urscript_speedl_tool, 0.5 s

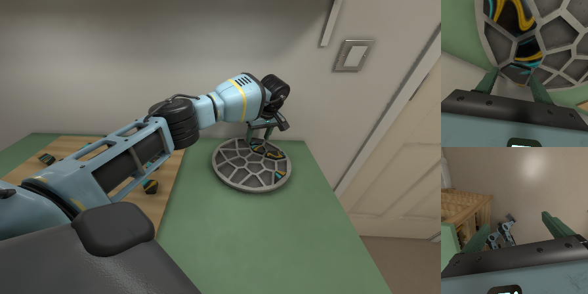R 459 282 -253, -1 100 0, 34 0 -94, 110. L 145 380 544, -6 98 20, -96 -1 -27, 66. Base. Head 40 38. Camera 424, 0 61 79, 100 0 0

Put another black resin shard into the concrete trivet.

speedl(in_tool([0.000, 0.000, 0.000, 0.00, 0.00, 0.00]), a=5) # right
rq_move(0) # right
speedl(in_tool([-0.026, 0.093, -0.064, 0.00, 0.02, -0.12]), a=5) # left
rq_move(148) # left
set_base([0.000, 0.000, 0.000])
set_head([0.00, 0.00])
